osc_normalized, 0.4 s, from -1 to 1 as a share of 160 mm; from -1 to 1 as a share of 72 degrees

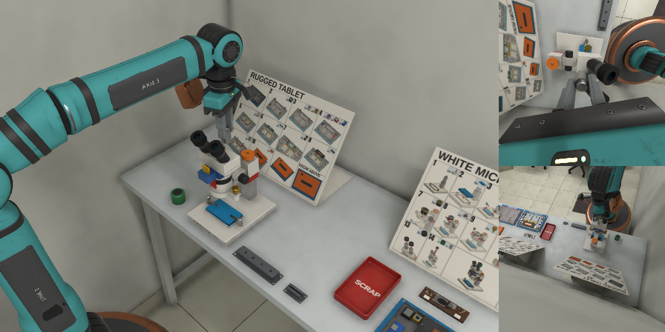R 562 18 315, 0 0 -100, -90 -44 0, 25. Base. Camera 28 -745 934, 49 61 -62, 77 -64 -3

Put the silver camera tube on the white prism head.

[-0.015, 0.057, -0.120, 0.000, 0.000, 0.000, 0.63, 0.000, 0.000, 0.000]
